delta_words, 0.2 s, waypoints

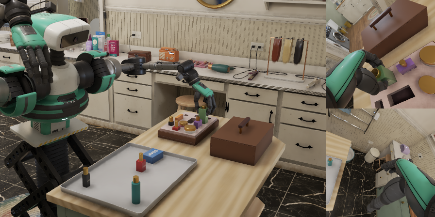R -332 262 1033, 0 100 0, 63 0 -77, 96, tips 15 -12 123, 21 106 124, 4 106 125, -13 107 122, -28 104 102. L 193 592 1692, 0 100 -2, -88 1 48, 31, tips 15 -24 124, 23 -70 125, 6 -70 125, -10 -43 56, -22 -42 51. Base. Camera 691, 0 32 95, 100 -1 0

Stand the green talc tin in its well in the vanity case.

R right 0 L down 2 close 15t501479494i499510498m500510496r500500500l501501501 B500500500
